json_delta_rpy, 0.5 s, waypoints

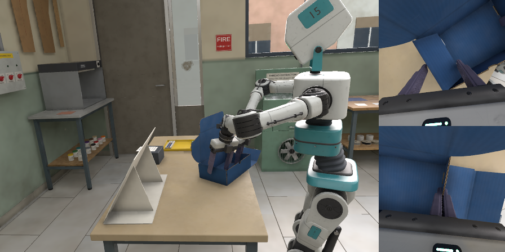R 432 -6 817, 21 -4 -98, -18 -98 0, 3. L 455 220 864, 27 -7 -96, -56 -82 -10, 85. Base. Camera -14 1341 1427, 46 -85 -27, -88 -47 -5

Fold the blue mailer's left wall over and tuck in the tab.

{"right": {"position": {"x": 0.4, "y": 0.0, "z": -4.9}, "rotation": {"roll": 0.0, "pitch": 0.1, "yaw": -0.2}, "grip": 0.00}, "left": {"position": {"x": 23.2, "y": 8.0, "z": 3.1}, "rotation": {"roll": 11.1, "pitch": -2.2, "yaw": -36.1}, "grip": 0.74}, "base": {"forward": 0.1, "left": 0.0, "turn_left": 0.0}}
